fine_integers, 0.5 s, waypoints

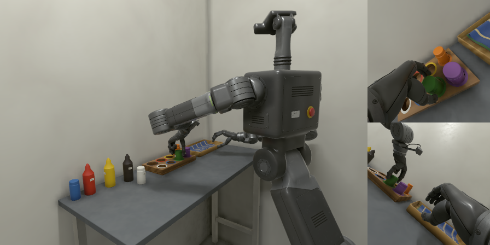R 493 -85 92, 55 54 -64, 45 45 77, 31, tips 15 24 124, 21 70 125, 4 70 125, -12 71 122, -28 73 109. L 524 182 68, 0 -4 -100, -94 -34 1, 57, tips 15 -10 124, 23 -83 126, 6 -83 125, -10 -40 65, -22 -39 59. Base. Camera -572 827 448, 84 -53 -16, -54 -84 -3
49317,-8533,9196,9867,23770,11160,3147,1505,2352,12421,2105,7002,12503,415,6996,12509,-1204,7055,12180,-2797,7285,10906,52437,18214,6815,25454,-17842,429,5742,1477,-1041,12442,2335,-8303,12569,576,-8264,12548,-989,-4031,6503,-2155,-3892,5854,0,0,0

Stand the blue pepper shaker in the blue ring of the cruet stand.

49313,-8513,9202,9856,23767,11144,3117,1521,2341,12421,2105,6973,12517,409,7077,12515,-1209,7090,12185,-2789,7269,10905,51784,19666,12607,25458,-17839,428,5240,1481,-1192,12444,2420,-8234,12571,597,-8153,12548,-989,-4032,6691,-2137,-3900,5896,37,-14,0
